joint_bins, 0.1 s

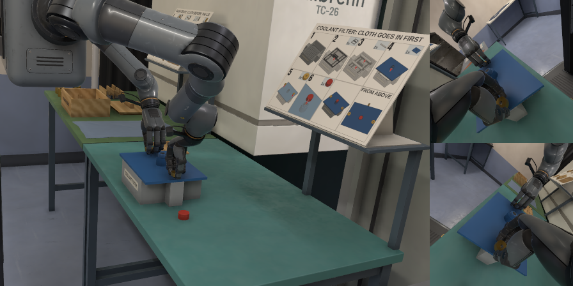R joints 64 59 -99 119 75 -24 -18, 408 -46 904, -1 0 -100, 2 100 0, 20, tips 16 29 123, 25 64 124, 6 67 124, -14 60 121. L joints 52 78 -86 119 106 -32 -61, 410 191 902, 1 0 -100, 1 100 0, 20, tips 17 -28 123, 25 -65 124, 6 -64 125, -14 -59 121. Torso joints 788. Base. Camera -104 -1200 1366, 46 84 -28, 89 -45 10

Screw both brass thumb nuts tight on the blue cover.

101 129 148 133 88 116 167 15 128 128 128 128 128 128 128 128 128 128 128 128 129 122 133 120 138 109 103 15 128 128 128 128 128 128 128 128 128 128 128 128 127 128 128 128
